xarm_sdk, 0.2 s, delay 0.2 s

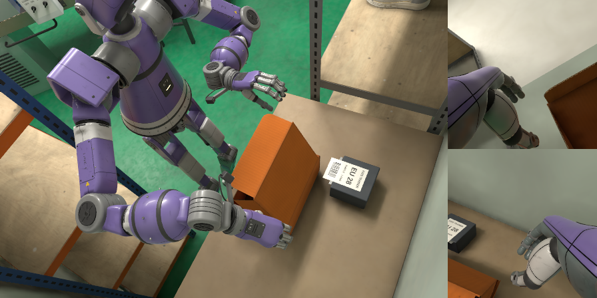R 545 -266 249, -1 28 -96, 100 1 -1, 30, tips 15 24 124, 21 70 125, 4 69 125, -13 70 122. L 401 52 281, 88 -10 -47, -47 0 -88, 66, tips 15 -6 125, 21 -87 125, 4 -88 125, -13 -88 121. Base. Camera 710 -433 1063, -41 32 -85, 85 47 -23
right.set_servo_cartesian([544.7, -265.6, 249.4, -179.6, -16.3, 90.3])
right.set_gripper_position(267)
right.move_thumb(15.0, 24.2, 124.3)
right.move_index(20.9, 69.6, 125.2)
right.move_middle(3.6, 69.2, 125.4)
right.move_ring(-12.8, 70.1, 121.6)
left.set_servo_cartesian([400.8, 51.8, 281.0, -118.1, -2.7, -95.0])
left.set_gripper_position(587)
left.move_thumb(14.9, -6.2, 124.7)
left.move_index(21.0, -87.2, 125.2)
left.move_middle(3.8, -87.8, 125.3)
left.move_ring(-12.6, -87.7, 121.4)
base.move(0.0, 0.0, 0.0)

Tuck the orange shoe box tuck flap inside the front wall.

right.set_servo_cartesian([547.8, -250.0, 249.2, -179.8, -17.0, 93.5])
right.set_gripper_position(264)
right.move_thumb(15.1, 24.2, 124.2)
right.move_index(21.1, 69.7, 125.6)
right.move_middle(3.6, 69.1, 125.0)
left.set_servo_cartesian([404.7, 30.7, 282.2, -117.9, -2.9, -95.0])
left.set_gripper_position(586)
left.move_thumb(14.9, -6.3, 124.7)
left.move_index(21.1, -87.8, 125.5)
left.move_middle(3.9, -87.6, 125.0)
left.move_ring(-12.5, -87.3, 121.3)
